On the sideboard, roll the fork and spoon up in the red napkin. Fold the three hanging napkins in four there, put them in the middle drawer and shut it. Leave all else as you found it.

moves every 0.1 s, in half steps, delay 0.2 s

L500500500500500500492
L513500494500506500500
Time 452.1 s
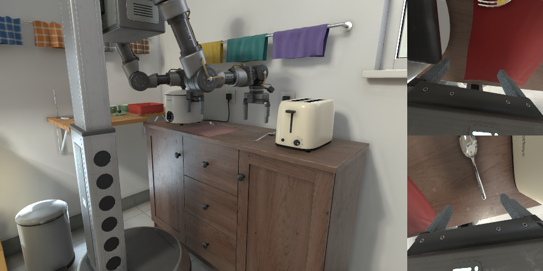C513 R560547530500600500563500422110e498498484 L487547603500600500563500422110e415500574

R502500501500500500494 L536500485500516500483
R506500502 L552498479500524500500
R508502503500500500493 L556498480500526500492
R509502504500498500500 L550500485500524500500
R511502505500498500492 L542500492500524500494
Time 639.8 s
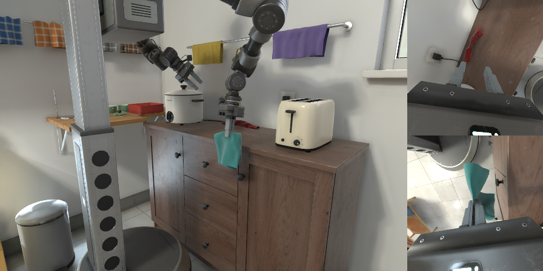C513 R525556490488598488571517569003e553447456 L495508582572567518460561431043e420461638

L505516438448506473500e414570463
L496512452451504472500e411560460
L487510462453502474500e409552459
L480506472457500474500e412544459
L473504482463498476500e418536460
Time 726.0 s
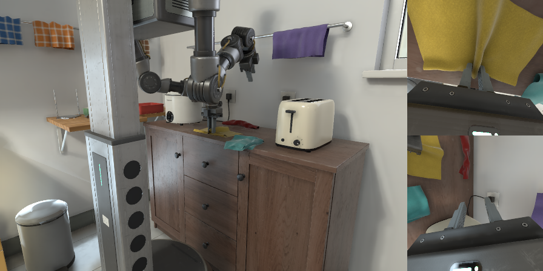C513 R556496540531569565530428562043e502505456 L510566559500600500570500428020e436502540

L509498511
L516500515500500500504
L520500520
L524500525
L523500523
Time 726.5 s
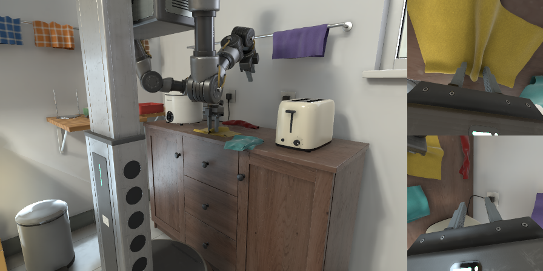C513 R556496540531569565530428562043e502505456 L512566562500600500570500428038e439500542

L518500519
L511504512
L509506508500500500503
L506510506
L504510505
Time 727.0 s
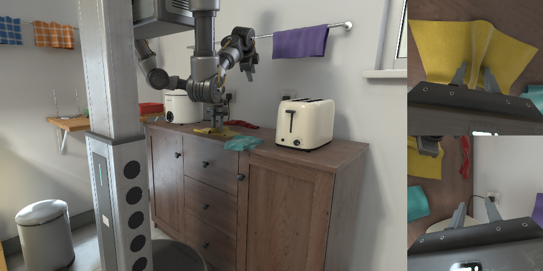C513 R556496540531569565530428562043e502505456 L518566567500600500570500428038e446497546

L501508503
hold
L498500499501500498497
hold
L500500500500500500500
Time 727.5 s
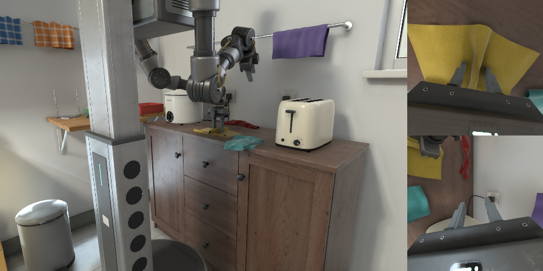C513 R556496540531569565530428562043e502505456 L519568568499600500570500428041e446497547

hold
L500500500
hold
hold
L500500500500500500503
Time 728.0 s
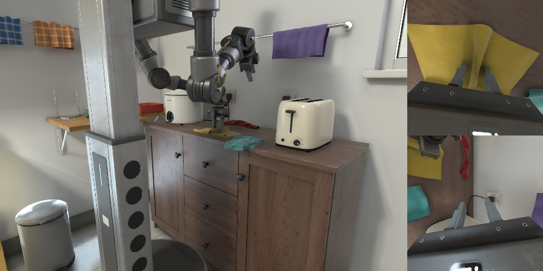C513 R556496540531569565530428562043e502505456 L519568568500600500570500428038e446497547

hold
L500498500500500500490
L500496500500500500490
L500496500500500500490
L500498500500500500489
hold
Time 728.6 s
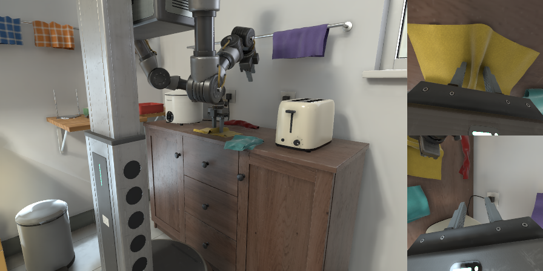C513 R556496540531569565530428562043e502505456 L519567568500600500570500428029e446497547

hold
hold
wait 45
L500500500500500500490
hold
hold
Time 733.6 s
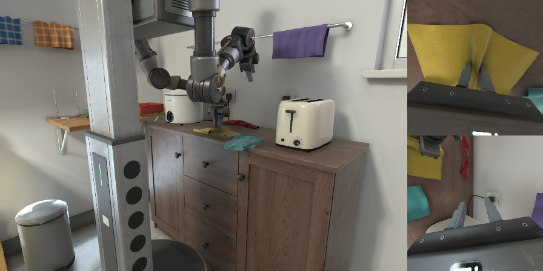C513 R556496540531569565530428562043e502505456 L519567568500600500570500428021e446497547

hold
hold
hold
L500500500500500500494
L500500500500500500494
L500500500500500500495
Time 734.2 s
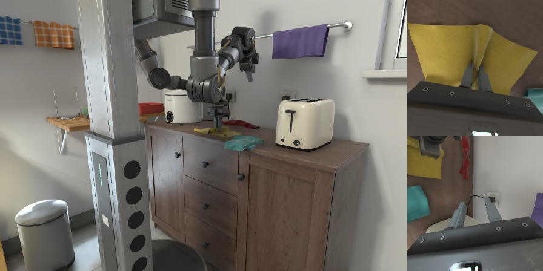C513 R556496540531569565530428562043e502505456 L519567568500600500570500428011e446497547

L500500500500500500495
L500500500500500500495
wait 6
Le502496516
Le506492528
Le508488532
Le511486531
Le512484532
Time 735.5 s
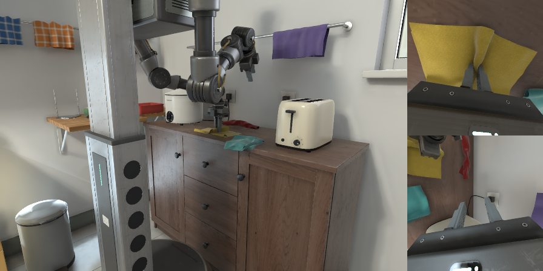C513 R556496540531569565530428562043e502505456 L519567568500600501570501428010e446496550

L500498500e516482534
Le516480537
Le518476538
Le520474539
Le521472538
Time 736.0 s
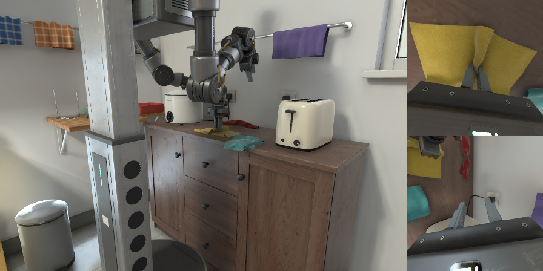C513 R556496540531569565530428562043e502505456 L519567568500600500570500428010e450492559

Le522470536
Le522468536
Le521468533
Le522468529
Le523466527
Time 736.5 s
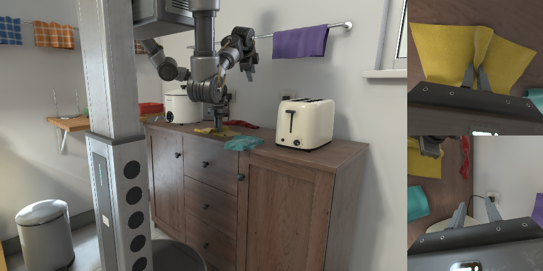C513 R556496540531569565530428562043e502505456 L519567568500600500570500428010e455484569

Le522466524
Le522468522
Le520468520
Le521468519
Le523466515
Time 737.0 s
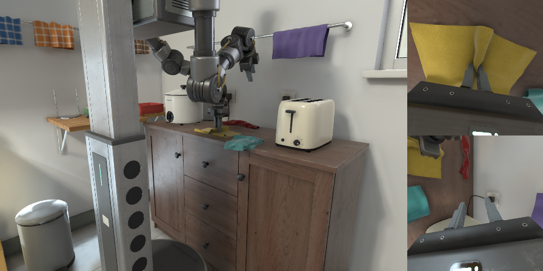C513 R556496540531569565530428562043e502505456 L519567568500600500570500428010e461476575

Le523466513
Le523466513
L500492500
L500482500e505480515
L500474500
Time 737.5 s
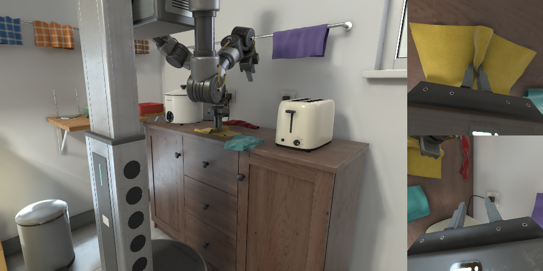C513 R556496540531569565530428562043e502505456 L519567568500600500570500428010e467467579

L499468502
L498464499
L500460500
L498456499e497476522
L496454499e501470524
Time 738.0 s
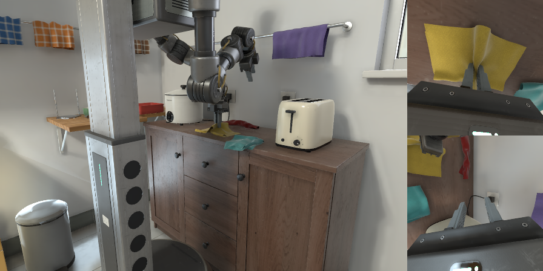C513 R556496540531569565530428562043e502505456 L519559568500600500570500428010e467462585

L497464501
hold
hold
hold
hold
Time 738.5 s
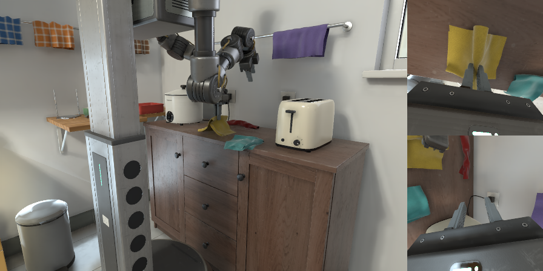C513 R556496540531569565530428562043e502505456 L518551568500600500570500428010e467458589

hold
L497472498500504500500
L493444496500510500500
L489436495500512500500e497460529
L486444493500512500500e504452527
L486454493500512500500e505452525
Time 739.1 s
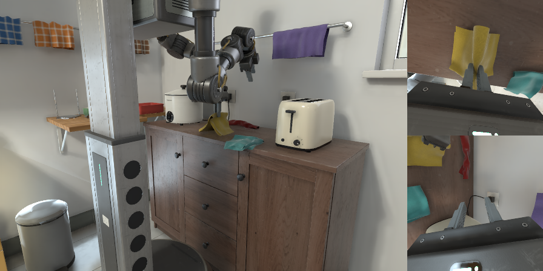C513 R556496540531569565530428562043e502505456 L517545568500600500567500426010e466455591

L483466489499514502500e508458517
L480478487499520502500e505462515
L476486486499526502500e504466512
L471492483496530502500e497478512
L467492481497530501500
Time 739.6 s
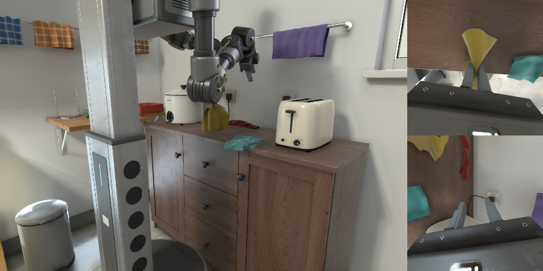C513 R556496540531569565530428562043e502505456 L512534565500600500554500416010e467442598

L463492476497530501500
L462492475499530502500e500484507
L460494474499530502500e506476506
L459494471499530502500e501484506
L458496472498530503500e498494503
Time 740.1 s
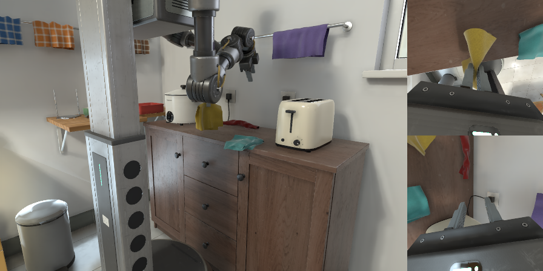C513 R556496540531569565530428562043e501505456 L504532560499600499532499405010e466439600

L460498474496530502500e496500502
L462500475497528501500e496504502
L462502475498526499500e496506502
L462502475497526501500
L463504473496526499500
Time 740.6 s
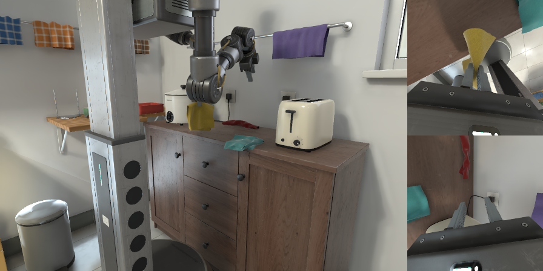C513 R556496540531569565530428562043e501505456 L493531552498600497504497400010e466438601

L462504475496526499500
L460506474498528499500
L460506474498528499500
L461508472497526501500
L461510472496526499500
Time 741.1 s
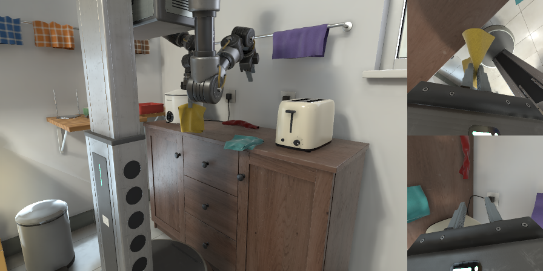C513 R556496540531569565530428562043e502505456 L483533546498600495479495402010e464440601

L463510476496526499500
L477506485498516499500
hold
hold
hold
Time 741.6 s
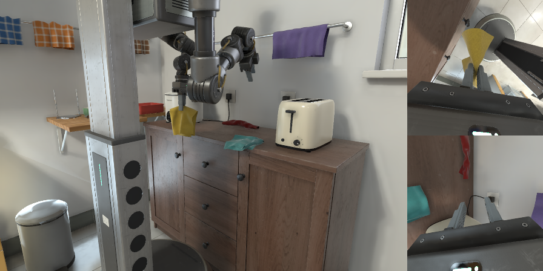C513 R556496540531569565530428562043e502505456 L474535539497600493458493409010e463445600

B500500498
B500500488
B500500472
R502500497 B500500456
B500500443
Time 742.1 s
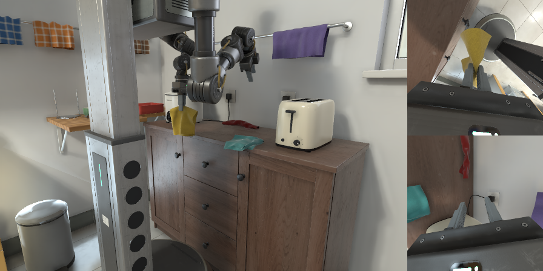C513 R557496539532569565531428562043e502505455 L474535539497600493457493410010e465445599

B500500434
B500500432
B500500434
R498498499 B500500442
B500500453
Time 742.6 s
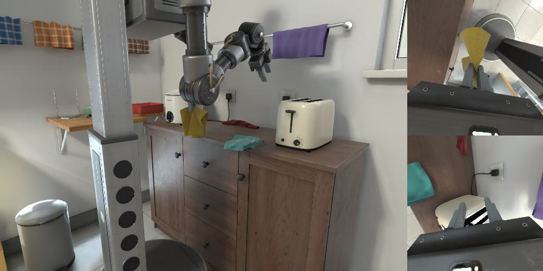C513 R568496513545569556543428554043e496505443 L488535531496600494439493421010e491445592

R499500502 B500500468
B500500486
R499500504
L498500503
hold
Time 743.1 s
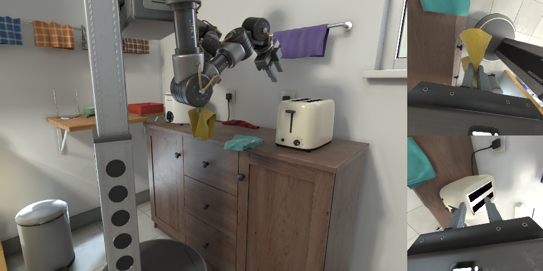C513 R573496493553569549551428547043e491505436 L496535523495600495428493431010e508445583

hold
hold
hold
hold
hold
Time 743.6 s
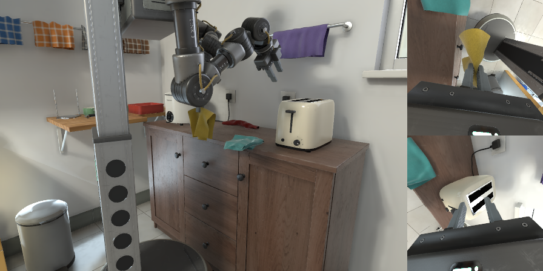C513 R573496494553569549551428547043e491505436 L496535524495600495428493431010e508445584

L497534498498500503500
L495568497494500506500
L494576498494500506500
L496566499494500506500
L498552499494500506500
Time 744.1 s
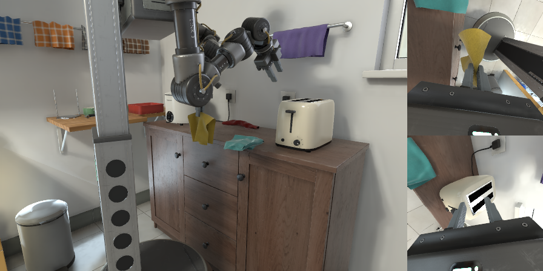C513 R573496494553569549551428547043e491505436 L495542523492599493428490431010e505451585

L500540500494500506500
L504524505495498504500
L509512511496498502500
L518508517496500502500e501490510
L522506522e502486511
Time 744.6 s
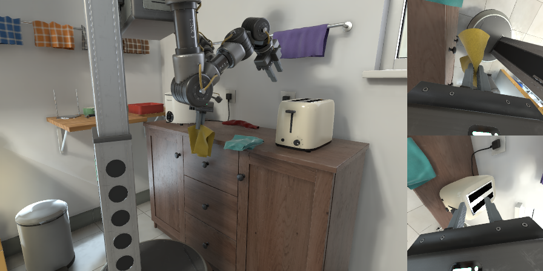C513 R573496494553569549551428547043e491505436 L495555523487598488429483431010e498459587

L527506525498500503500
L528506526
L526506527498500503500
L524508525
L527508525496500502500
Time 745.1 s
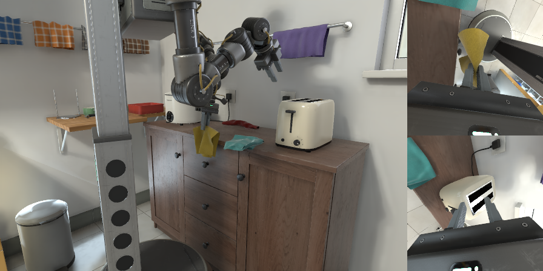C513 R573496494553569549551428547043e492506436 L501557529485598486430479432010e498457590

L528508526496500502500
L529508529496500502500
L527508528498500503500
L518506517
L506502506
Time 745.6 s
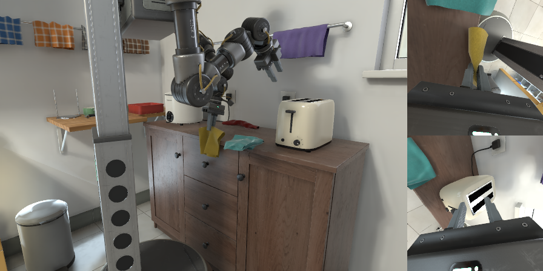C513 R573496494553569549551428547043e492506436 L508559536483597483430475433010e497455592

hold
hold
hold
hold
hold
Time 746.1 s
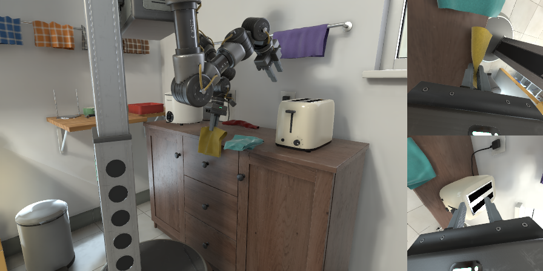C513 R573496494553569549551428547043e492506436 L510560539482597482431475433010e497455592

hold
hold
hold
hold
hold
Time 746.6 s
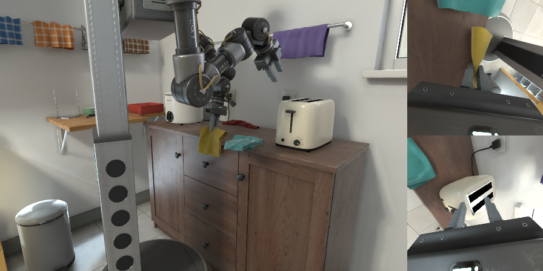C513 R573496494553569549551428547043e492506436 L510560539482597482431475433010e497455592

hold
hold
L502500501
L509502508497504501500
L516506515494508501500
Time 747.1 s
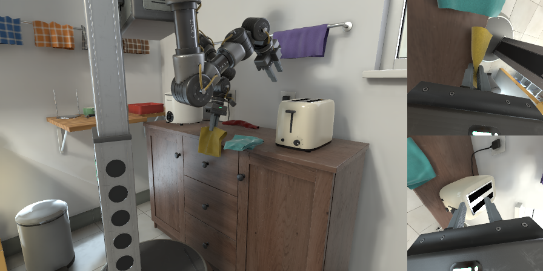C513 R573496494553569549551428547043e492506436 L510560539482597482431475433010e497455592

L519508518494508501500
L519506518497508501500
L521506519497508501500
L521506519496508499500
L519506518496510499500
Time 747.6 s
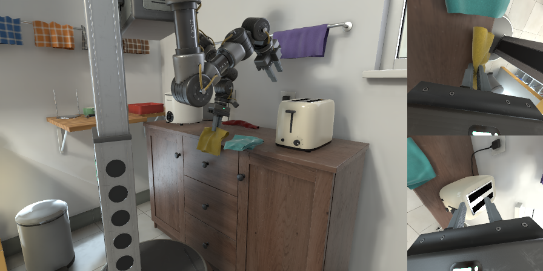C513 R573496494553569549551428547043e492506436 L515561543479596480427472438010e498454591

L517506518497508501500
L509504511497504501500
hold
hold
hold
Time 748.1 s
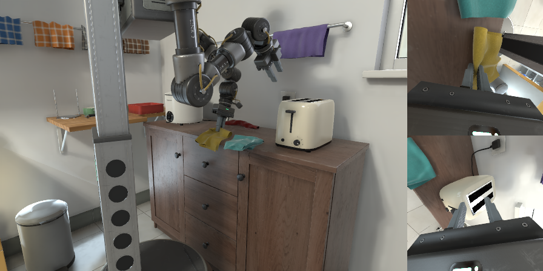C513 R573496494553569549551428547043e492506436 L519563547478595478423469444010e499454590

L500500500
hold
hold
hold
hold
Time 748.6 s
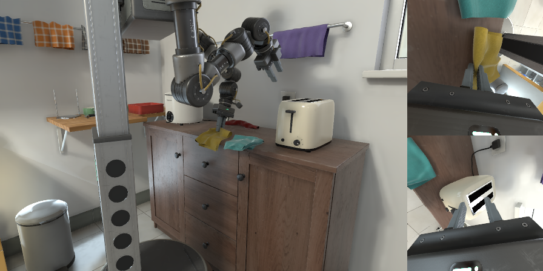C513 R573496494553569549551428547043e492506436 L519563547478595478423469444010e499454590

hold
hold
hold
L502500504497502505500
L504500505492502509500
L506498506490500512500
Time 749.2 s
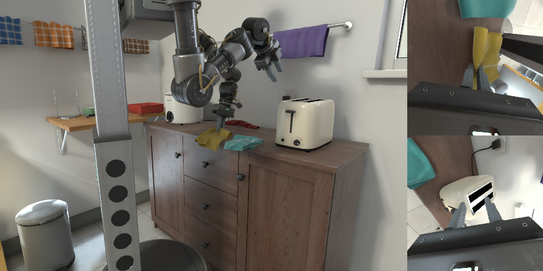C513 R573496494553569549551428547043e492506436 L519563547477595478423469444010e499454590

L507498504490500512500
L507500504491500511500
L506500506489500509500
L506500506489500509500
L507500507491498511500
